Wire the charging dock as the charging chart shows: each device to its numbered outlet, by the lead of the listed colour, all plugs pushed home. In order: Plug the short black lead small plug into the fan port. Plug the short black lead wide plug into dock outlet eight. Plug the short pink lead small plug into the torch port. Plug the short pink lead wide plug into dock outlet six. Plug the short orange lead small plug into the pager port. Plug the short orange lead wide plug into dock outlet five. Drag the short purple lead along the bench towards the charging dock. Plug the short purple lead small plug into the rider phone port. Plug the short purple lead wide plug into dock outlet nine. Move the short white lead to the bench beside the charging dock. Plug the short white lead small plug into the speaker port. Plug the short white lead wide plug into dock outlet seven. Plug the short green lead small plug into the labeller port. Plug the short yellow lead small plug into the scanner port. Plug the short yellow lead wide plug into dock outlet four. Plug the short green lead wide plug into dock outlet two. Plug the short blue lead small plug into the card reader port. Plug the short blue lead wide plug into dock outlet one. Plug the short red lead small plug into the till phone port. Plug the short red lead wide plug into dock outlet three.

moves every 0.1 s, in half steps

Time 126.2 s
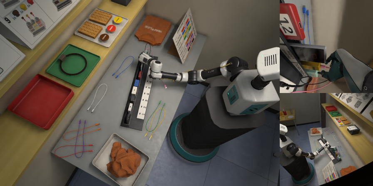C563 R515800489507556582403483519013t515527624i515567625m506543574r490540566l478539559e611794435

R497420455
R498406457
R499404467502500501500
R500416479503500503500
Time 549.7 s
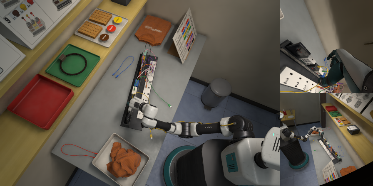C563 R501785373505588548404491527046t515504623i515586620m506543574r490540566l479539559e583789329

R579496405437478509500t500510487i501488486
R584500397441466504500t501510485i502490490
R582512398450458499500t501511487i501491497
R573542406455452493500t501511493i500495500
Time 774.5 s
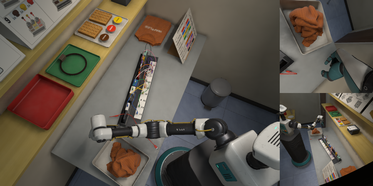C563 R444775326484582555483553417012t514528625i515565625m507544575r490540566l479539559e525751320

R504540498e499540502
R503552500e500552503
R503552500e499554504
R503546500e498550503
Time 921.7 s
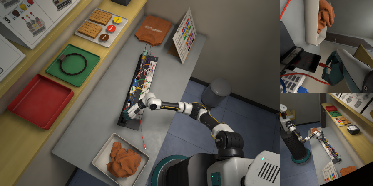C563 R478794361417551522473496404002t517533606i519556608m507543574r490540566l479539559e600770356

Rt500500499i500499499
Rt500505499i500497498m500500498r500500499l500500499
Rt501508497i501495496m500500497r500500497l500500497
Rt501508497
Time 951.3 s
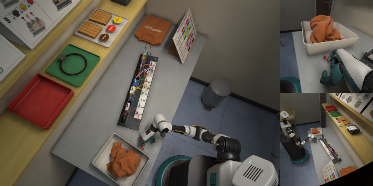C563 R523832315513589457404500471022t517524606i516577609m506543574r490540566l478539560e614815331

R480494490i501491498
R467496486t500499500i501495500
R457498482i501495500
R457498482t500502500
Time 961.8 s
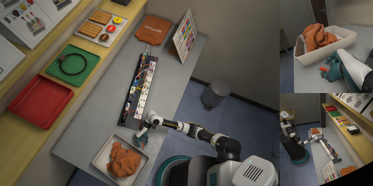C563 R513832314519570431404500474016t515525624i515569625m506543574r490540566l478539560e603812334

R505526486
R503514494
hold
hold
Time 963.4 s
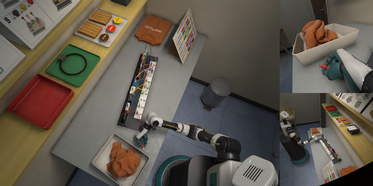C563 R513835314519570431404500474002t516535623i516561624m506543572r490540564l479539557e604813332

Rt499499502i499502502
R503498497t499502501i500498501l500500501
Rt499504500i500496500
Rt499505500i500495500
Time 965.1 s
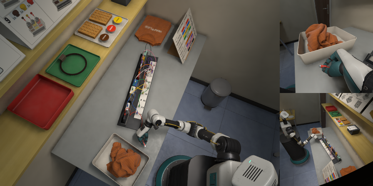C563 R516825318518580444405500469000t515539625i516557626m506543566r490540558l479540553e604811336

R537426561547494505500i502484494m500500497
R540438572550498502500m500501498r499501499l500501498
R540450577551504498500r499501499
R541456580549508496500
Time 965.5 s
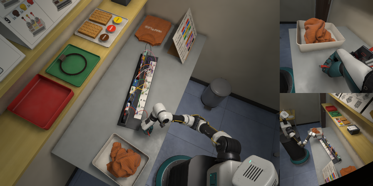C563 R524814334518595474405510471000t515540625i517557626m507544563r490541557l478541551e608804347

R538462583548512495500
R538472586548516495500m500501499r500502499
R535486589545522495500
R533496592541524497500
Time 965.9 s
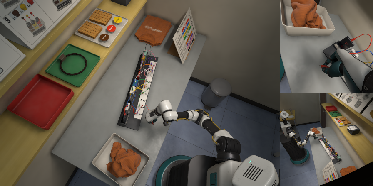C563 R531810353520598502403520488000t515540625i517557626m507545563r490543556l478542551e613797355

R528502594538526497500
R527506595538526497500t501513496i502486495
R524508595538524500500t501512496i501487495
R519510595538522505500t501513496i501486495
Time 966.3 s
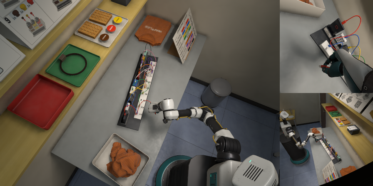C563 R536812373523595523403521510000t515539625i516557626m507545562r490543556l478542551e621792360

R510508596537518510500t501512496i501488496
R500504592536514514500t501514495i502487495
R494500581533508517500t502515495i503485495
R490500564528502517500i503484494
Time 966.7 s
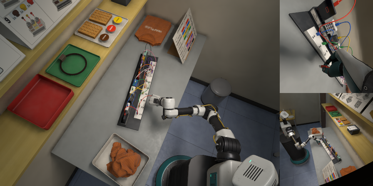C563 R536813392517589543403508522000t515539625i516557626m507545562r490543556l478542551e627789362

R492498541519498512500
R495498517510498507500t501515495
Rt500511496i501488496
Rt501508497i501492497m500499501l500500501
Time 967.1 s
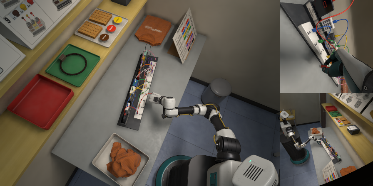C563 R535813396513587549402502521000t515539625i516557626m507545562r490543556l478542551e630788363

Rm500499502r500499501
Rr500499502l501499502
Rt501509498m500500502
hold
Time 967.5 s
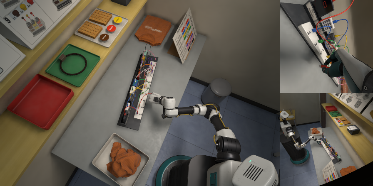C563 R535813396512587549402502521000t515539625i516557626m507544565r490542558l479541552e630788363

hold
R475496504500504508500
R451494509501506517500
R434496510502506518500
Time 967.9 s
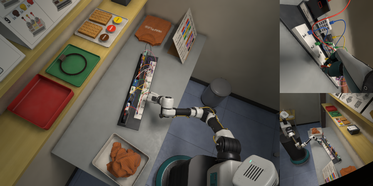C563 R529813398508587548403495524000t515539625i516557626m507545565r490542558l479541553e625794359

R435496511503506514500t501510497i501490497
R437496510505506510500t501511496i501488496m500500499
R437496510507508507500t501510497i501490497r500500499l500501499
R441496511509506502500t501511496i502488496
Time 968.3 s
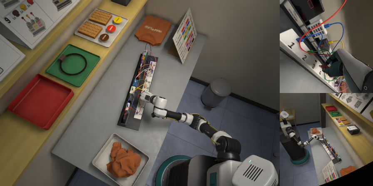C563 R516813400505586551405489528000t515539625i516558626m507545565r490542558l479541552e608803348

R448496509508504500500t501512496i502487496m500500499r500501498
R469496504507502498500t501513495i502486495
Rt502515495i503484495m500500499l500500499
R501496499t501511496i502488496m500500499
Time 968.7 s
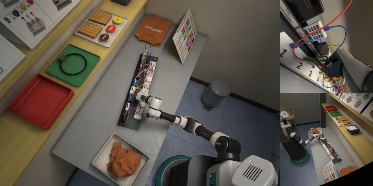C563 R510813402507584553405489529000t515539625i516557626m507545564r490543556l478541551e597805342

R504496498501500501500t501508497i502491497l500500501
R501496499m500500501r500499501
Ri501492497m500500502r500499502
Rl501499501
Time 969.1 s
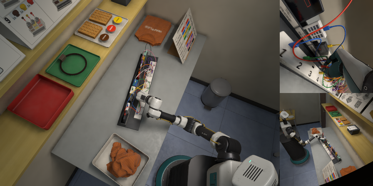C563 R510813402506584554405489529000t515539625i516557626m507545565r490542558l478541552e598805342

hold
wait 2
R503496497
R503494497
hold
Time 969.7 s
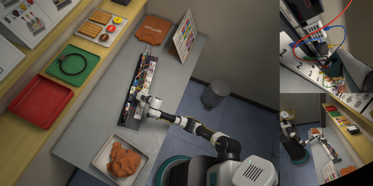C563 R510813402506584554405489529000t515539625i516557626m507545565r490542558l479540553e598805342

hold
R503496497
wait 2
R501512496t501512496i502488496
R501526496501502499500t501513496i502487496m500500499r500501499l500501499
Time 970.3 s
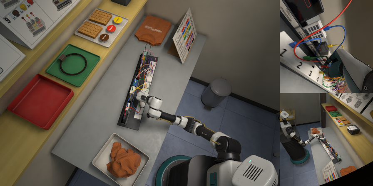C563 R510813402506584554405488529000t515539625i516557626m507545565r490542558l479540553e598805342

R503532494r500501498
R501522496m500500498
R501512496l500501499
hold
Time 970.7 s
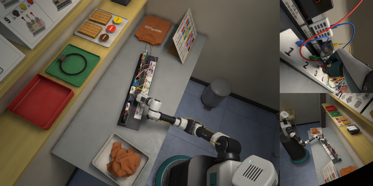C563 R510819401507584554405489530000t515539625i516557626m507545563r490543556l478542552e599807340

hold
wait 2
R501498499
R501500499
R501502499
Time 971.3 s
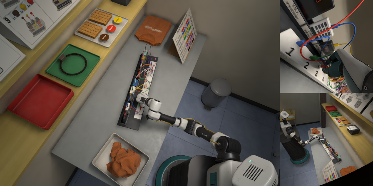C563 R510819401507584554405489530000t515539625i516557626m507545563r490543556l478542551e599807340

R500502497503500500500
R501500499
R503500500507502498500
R503500500517502496500
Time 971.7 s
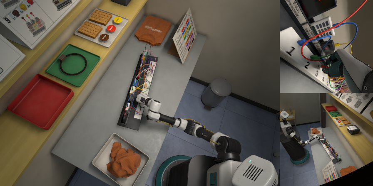C563 R510820402508582557405489530000t515539625i516557626m507545563r490543556l478542551e599807339

R501504493525502496500
R499506489529502494500
R499508486527502495500t502515495i503485494
R501506490518502495500t502518494i503482493
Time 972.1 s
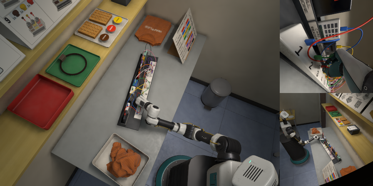C563 R510821400511570570405487529000t514539625i516557626m507545563r490543556l478542551e598811332

Rt503520493i504480492
R503502500503500500500t503522492i504478491
Rt503523490i502475489
R504502498t503523490i497475488
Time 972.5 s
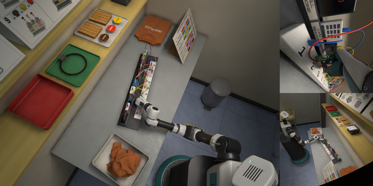C563 R510822400512569572405486529000t512542624i518558627m507545563r490543556l478542551e598812331

R504498498
Rt506523490i503474488
R504496501496504504500
R506496503491512513500
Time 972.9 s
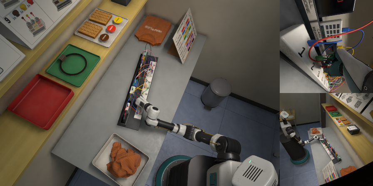C563 R510822400511570570406485530000t511542624i517557626m507545563r490543556l478542551e598812331

R507498504489516517500
R507504501494512516500
R507508501498508511500
R507512501500506508500
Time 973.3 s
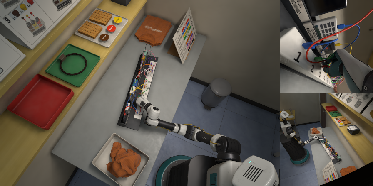C563 R510822400509574567411476538000t511542624i517558626m507545563r490543556l478542551e599812331

R507516501502506507500
R506516500502506507500
R506516500
hold
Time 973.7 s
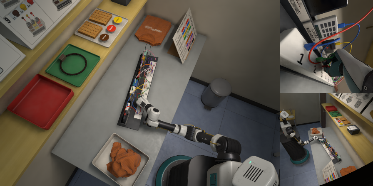C563 R510824400507573568413472540000t510542624i517558626m507545563r490543556l478542551e600813330

hold
hold
R507504501
R507500501
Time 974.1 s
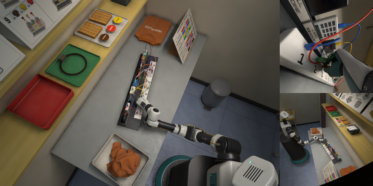C563 R511824400507573567413472540000t510542624i517558626m507545563r490543556l478542551e600813330

R507496501
R506494503
hold
hold
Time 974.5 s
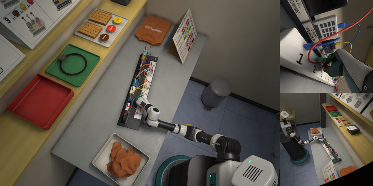C563 R511823400507574567413472540000t511542624i517558626m507545563r490543556l478542551e600813330

hold
hold
hold
R501496499500500500500
hold
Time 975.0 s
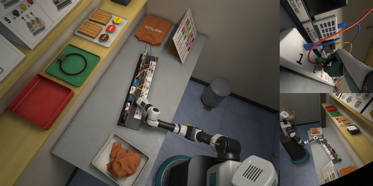C563 R510823400507574567413472540000t511542624i517557626m507545563r490543556l478542551e600813330

hold
hold
R501496499
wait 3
Rt506522491i503475489
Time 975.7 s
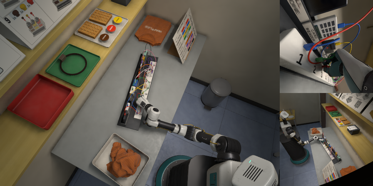C563 R510823400507574567413472540000t511542624i517557626m507545563r490543556l478542551e600813330

Rt506512495i502484493m500500502r500499502l501499502
Rt505496499i500499498m500499508r500499504l500499503
Rt504486500i498509499m500500508r500498505l501498507
Rt504485500i498510499r500499504l501498506
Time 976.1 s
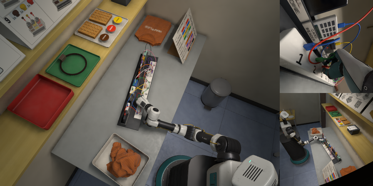C563 R510823400507574567413472540003t514535624i517561625m507544570r490541561l478540556e600813330

Rt502487501i497510500m499500505
Rt501491501i498505500m499500502r500500502l500499502
Rt502494501i499501500m500500502r500500502
R503498497t502495501m500500501l500500501
R504494498t502495501r500500502
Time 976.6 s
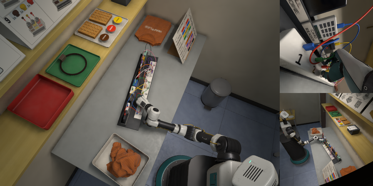C563 R510823400507574567413472540014t514527624i515567625m506544574r490541564l479539559e600813330

R507492501
R507492501t502496501r500500502
R504494498503502500500r500499501
Rt501499500
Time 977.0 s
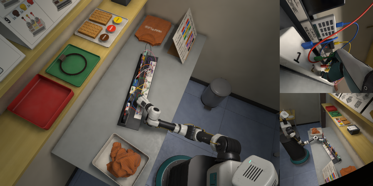C563 R511822400508574567413472540017t515524625i515567625m506544574r490541566l479539559e600813331

R500496497t501500500
Rt501501500
Rt501502500
R501492496t501502500
R499482489t501502500
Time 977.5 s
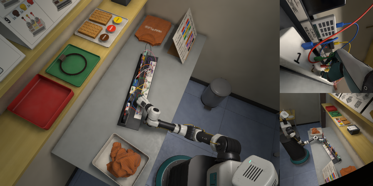C563 R511822400508573568413472541016t516525625i515567625m506544574r490540566l479539559e600813330

R499470480t499502500
R499462472
R502462472
R504462471
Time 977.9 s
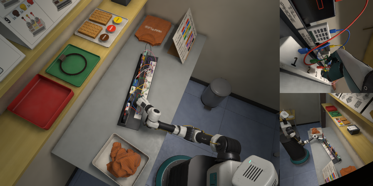C563 R511815395508573568413472541014t515527625i515567625m506544574r490540566l479539559e599813329

R507462474
R510464474
R510466474
R510468474
